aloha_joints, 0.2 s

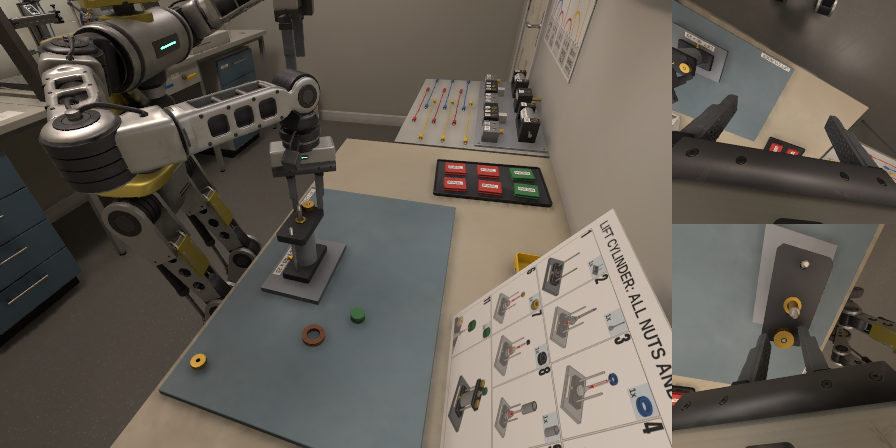R joints 77 58 -78 103 -97 92 122, 443 -278 151, 0 0 -100, -98 -21 0, 35. L joints 113 8 -84 82 -69 102 -102, 403 -26 359, 0 0 -100, 0 100 0, 110. Torso joints 433. Base. Camera 553 -843 526, -8 80 -60, 100 7 -5
[1.964, 0.140, -1.465, 1.434, -1.199, 1.773, -1.788, 1.00, 1.336, 1.010, -1.354, 1.790, -1.686, 1.612, 2.125, 0.32, 0.433, 0.000, 0.000, 0.000]

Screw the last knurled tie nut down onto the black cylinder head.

[1.964, 0.140, -1.465, 1.435, -1.199, 1.772, -1.788, 1.00, 1.372, 1.010, -1.332, 1.794, -1.656, 1.659, 2.127, 0.32, 0.433, 0.000, 0.000, 0.000]
